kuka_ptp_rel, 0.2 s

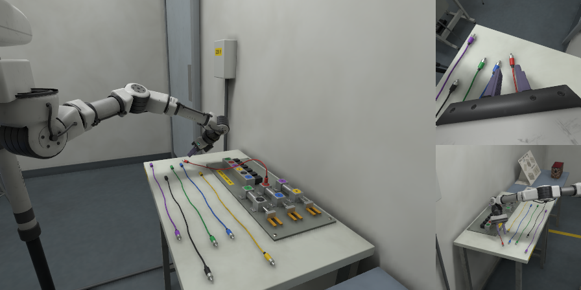R joints -49 100 121 65 -84 -101 41, 742 352 914, -43 55 -71, 80 60 -1, 28. Torso joints 676. Base. Camera 431 -699 1335, 37 87 -33, 92 -38 1

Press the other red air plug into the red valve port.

PTP_REL {A1 0.09, A2 -0.39, A3 0.06, A4 -0.27, A5 0.23, A6 0.16, A7 -0.02}
